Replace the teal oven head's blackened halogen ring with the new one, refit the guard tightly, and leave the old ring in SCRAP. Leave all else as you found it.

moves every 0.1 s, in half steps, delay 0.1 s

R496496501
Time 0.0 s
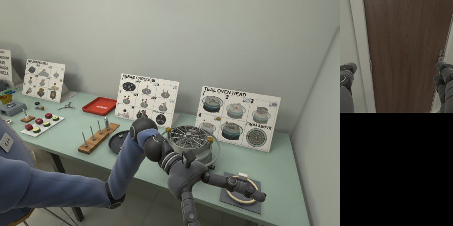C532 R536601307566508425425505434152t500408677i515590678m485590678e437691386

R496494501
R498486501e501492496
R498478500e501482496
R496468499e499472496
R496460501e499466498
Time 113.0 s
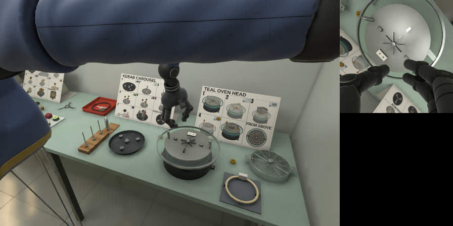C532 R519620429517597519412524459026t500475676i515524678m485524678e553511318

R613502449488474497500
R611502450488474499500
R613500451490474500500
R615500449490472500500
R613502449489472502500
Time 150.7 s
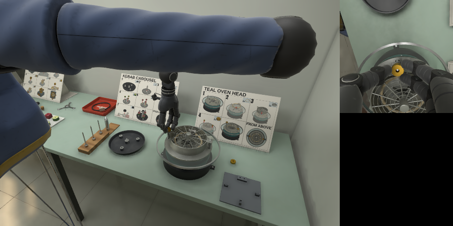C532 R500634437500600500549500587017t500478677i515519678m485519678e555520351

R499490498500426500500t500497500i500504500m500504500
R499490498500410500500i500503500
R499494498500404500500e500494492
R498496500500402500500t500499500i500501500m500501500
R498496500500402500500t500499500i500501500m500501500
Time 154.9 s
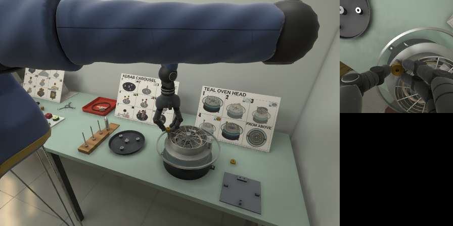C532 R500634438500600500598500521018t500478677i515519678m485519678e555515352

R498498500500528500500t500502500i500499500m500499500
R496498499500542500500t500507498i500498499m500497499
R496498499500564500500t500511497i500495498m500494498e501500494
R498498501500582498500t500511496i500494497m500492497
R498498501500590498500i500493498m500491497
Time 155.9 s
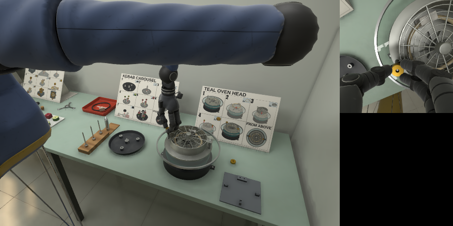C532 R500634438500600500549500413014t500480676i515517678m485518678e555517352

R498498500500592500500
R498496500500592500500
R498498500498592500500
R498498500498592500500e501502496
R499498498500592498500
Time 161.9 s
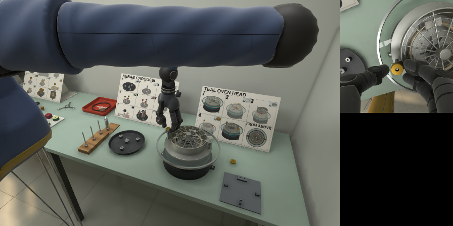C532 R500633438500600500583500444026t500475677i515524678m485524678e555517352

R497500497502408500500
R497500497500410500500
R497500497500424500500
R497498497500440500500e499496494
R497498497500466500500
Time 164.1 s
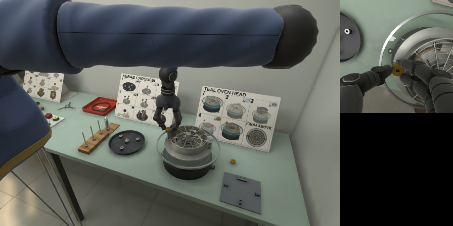C532 R500634438500600500593500465014t500481677i515517678m485518678e555517352

R498498500500592500500t500511496e501502496
R500498500500592500500
R498496500498592500500
R499496498498592500500
R499498498500592498500e501500496
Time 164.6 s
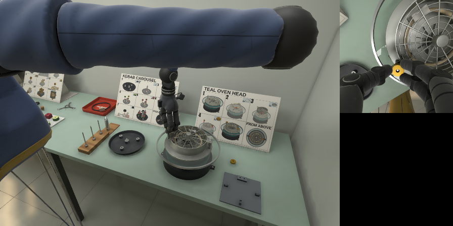C532 R500634439500600500534500406013t500481677i515517678m485518678e555518352

R499498498500592498500
R499496498500592500500
R499496498500592500500
R497498497498592500500e500502498
R497496497498592500500
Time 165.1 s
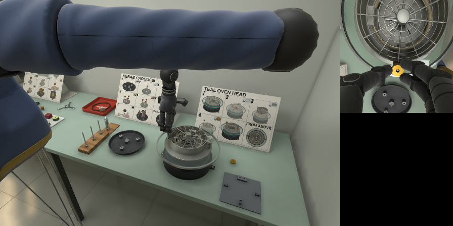C532 R501634438500600501451500413013t500481677i515516678m485518678e555518351

R497496497500592498500
R497496497500594498500
R497496497500592500500
R496498499500592500500e501496494
R496496499500592500500
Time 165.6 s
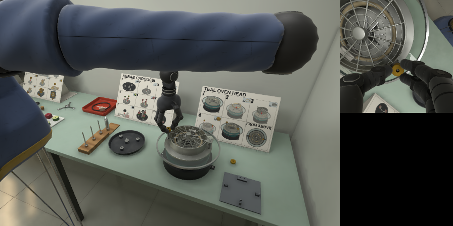C532 R501634438500600500404500471013t500481677i515516678m485518678e555520350

R496496499500592500500
R496496499500594500500
R496496499500592500500
R496496499500592500500
R496496499500592500500
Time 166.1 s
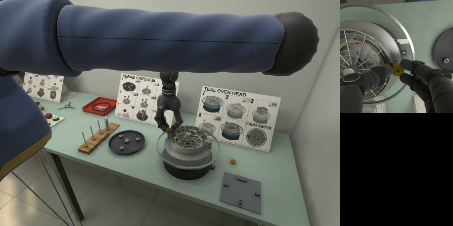C532 R501634437500600500421500561013t500481677i515517678m485518678e555521350

R496496501500592500500
R496496501500592500500e500490498
R496496501500592498500
R496496501500594498500
R496496501500594500500
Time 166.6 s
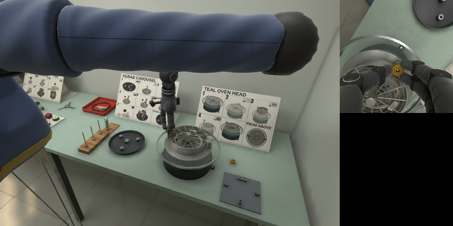C532 R500634437501600500494500600013t500481677i515516678m485518678e555520350

R498496501500590500500
R498496501500576500500e499500496
R498496501500560500500
R498496500500534498500
R498498500500512498500
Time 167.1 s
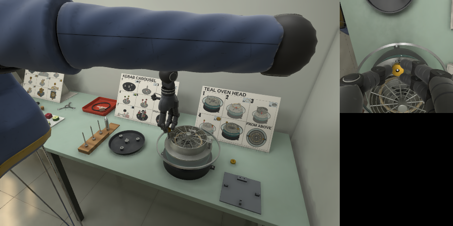C532 R500634437500600500559501581013t500481677i515516678m485518678e555521351

hold
Rt500510496m500494498
R498498500502498500500t500508497i500496498m500495498
R498496500502492500500t500503499i500498499m500498499
R498496500500482498500t500499500i500501500m500501500
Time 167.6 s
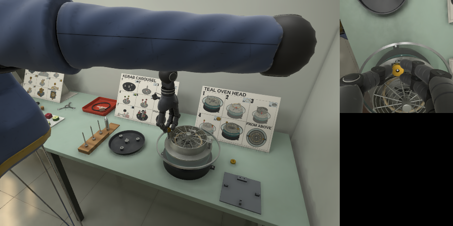C532 R500634437500600500560500580014t500481677i515516678m485518678e555521350

R500494500500462498500t500498500i500502500m500502500
R500492500500440500500t500497500i500503500m500504500
R499492498500422500500t500497500i500504500m500505500
R499492498500410500500t500496499i500505500e502492490
R499494498500406500500e500492492
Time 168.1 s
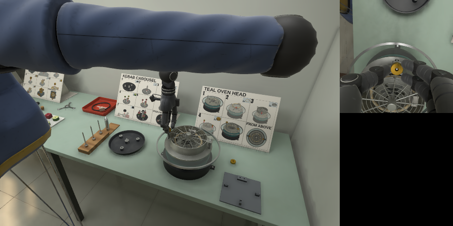C532 R500633437500600500514500599022t500476677i515520678m485522678e555520350

R498496500500404500500t500499499
R498498500500406500500
R498500500500406500500i500501500
R498496500500404500500e502494492
R498496500500402500500
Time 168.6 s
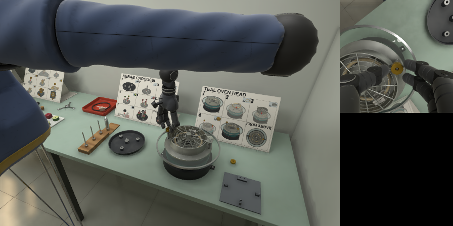C532 R501633438500600500432500574026t500474676i515524678m485524678e555520350

R498496500500402500500
R496498499500402500500
R496496501502402500500e501494496
R498496501502402500500
R498496501500402500500
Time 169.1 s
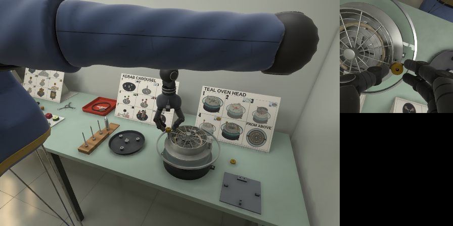C532 R501633438500600501400500491027t500474676i515524678m485524678e555519350

R496496501500402500500
R494498499500402500500e498496500
R496496499500402500500
R496498501500402500500
R494500499502402500500
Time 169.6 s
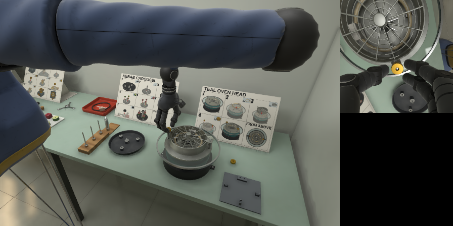C532 R501633438500600500446500416027t500474676i515524678m485524678e555519351

R496496499502400500500
R496496499502400499500e501490496
R494496499500402498500
R494496499500402500500
R496498499500402500500
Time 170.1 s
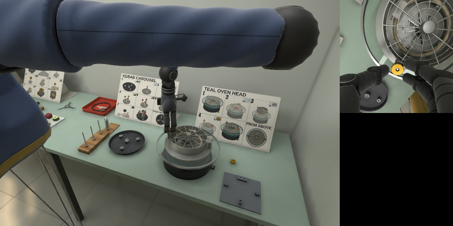C532 R500633438501600500534500406027t500474676i515524678m485524678e555518352

R497500497500402500500e501496494
R497498497500402500500
R497498497500402500500
R497500497500402500500
R497502497500402500500e499500496
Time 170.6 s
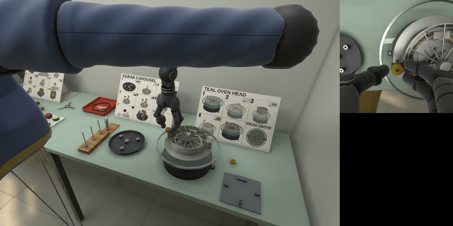C532 R500633438500600500595500470027t500474676i515524678m485524678e555517352

R497500497500416500500
R497498497500434500500
R497500497500460500500
hold
hold
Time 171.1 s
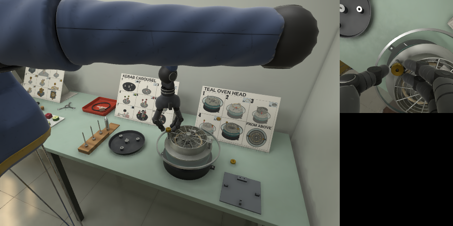C532 R500634438500600500596500529027t500474676i515524678m485524678e555517352

R498496500500504500500t500501500i500498500m500498500
R498494500500508500500t500503500i500496500m500496500
R496494499500510500500m500496500
R496496499500510500500t500503500i500496500m500496500
R497498497500510500500t500503500i500496500m500496500
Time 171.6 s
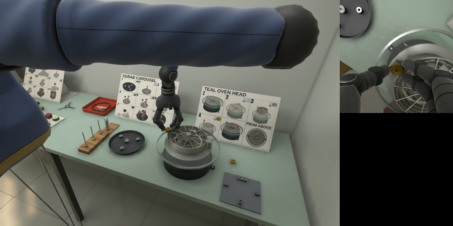C532 R500634438500600500597500523020t500477676i515521678m485520678e555517351

R497498497500510500500t500503500i500496500m500496500
R496498499500510500500t500503500i500496500m500496500
R498498500500514500500i500498499m500497499
R498500500500528500500t500511495i500491496m500491496e501496496
R496500499500544500500t500520491i500485494m500484493
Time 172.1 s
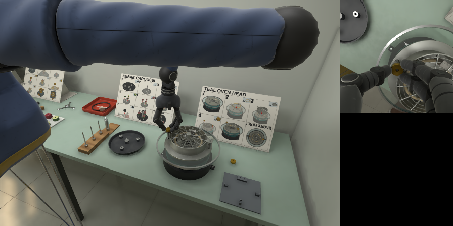C532 R500634438500600500599500511015t500479676i515517678m485517678e555517351

R496500501500564500500t500523489i500484493m500483493
R498500501500580500500i500483493
R498504501498590500500t500514494i500486494m500487495
R498506501498590500500i500487495m500487495e500504502
R498506501499590498500t500511496
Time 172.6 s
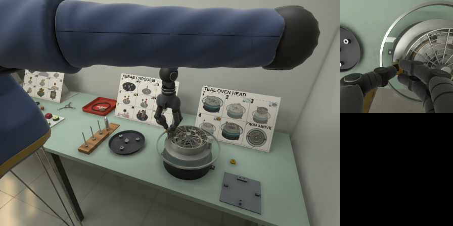C532 R500633438499600500589501455001t500489672i515514676m485513676e555518351

R498506501499590498500t500512495i500486494m500486494
R498506500500592498500i500485494
R500506500500590498500
R500506500498590500500e500500500
R500506500498592500500
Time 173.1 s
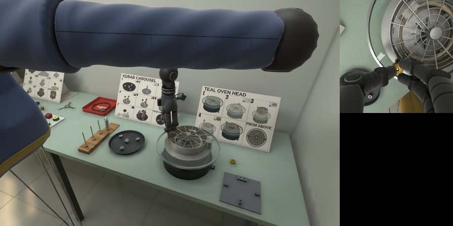C532 R500633438500600501519501402001t500490672i515514676m485513677e555518351

R498506500499590498500
R498506500499590498500
R500506500498590500500e501504494
R499506498500590500500
R499506498498590500500
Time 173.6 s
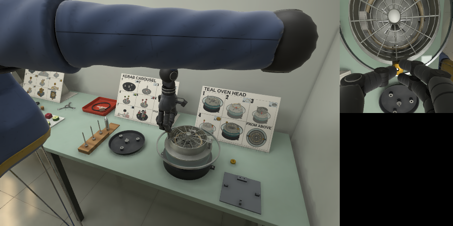C532 R501633438500600500446500416001t500490672i515514677m485513677e555519351

R499506498498590500500e501502496
R499506498498592500500
R499506498500592500500
R499506498500592500500
R499506498500590500500
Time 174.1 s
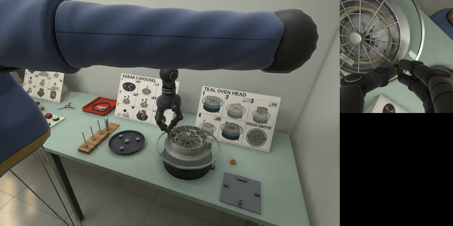C532 R501633438500600500401500483001t500490672i515514677m485513677e555519350

R499506498498590500500e501502496
R499506498498590501500
R497506497500588500500
R497506497500586500500
R497506497500580500500e499504494
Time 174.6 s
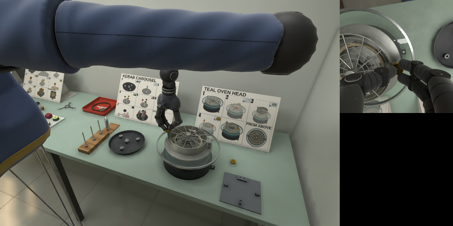C532 R501633438500600500425500567001t500489672i515513677m485513676e555521350

R497506497500574500500
R497506497500554500500
R498498500500482500500
R498498500
Rt500513494m500485494
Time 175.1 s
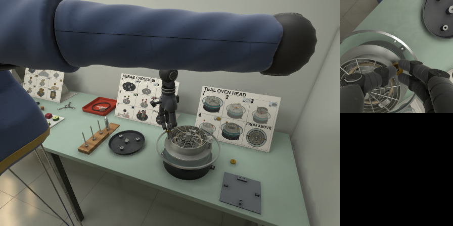C532 R500633438500600499446501584001t500489672i515512677m485513677e555521351

hold
hold
R496496499500500500500
hold
hold
hold
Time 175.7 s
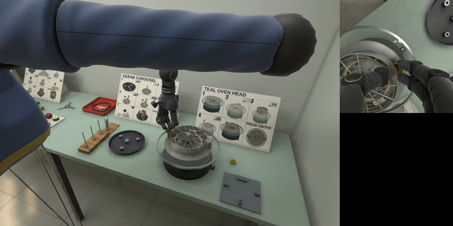C532 R500633438500600499446501584001t500489673i515512677m485513677e555521351

hold
R499498498t500507497i500493496m500492496
Rt500494501i500504499m500503499
Rt500485504i500512501m500511501
Rt500483504i500514502m500513501e502490492
R498500500t500485504m500511502
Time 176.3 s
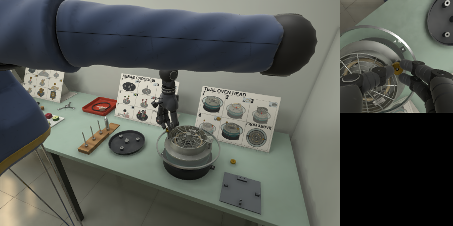C532 R501633437500600499446501584021t500477676i515521677m485521677e555520350

Rt500495501i500505501m500505501
Ri500501500
R496496499t500501500
Rt500501500e501490496
R496492499502496500500
R499472498500482500500
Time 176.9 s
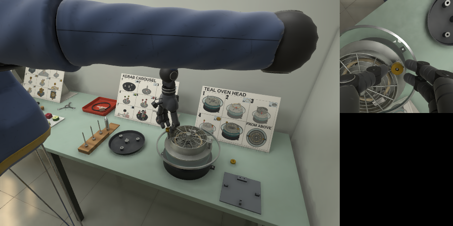C532 R501633438500600500445500584030t500473677i515526678m485526678e555518350

R505454497500464500500
R526450494500444500500e502476466
R551456492500430500500e501478451
R573474489500428500500e501478445
R585492487500430500500e499484444
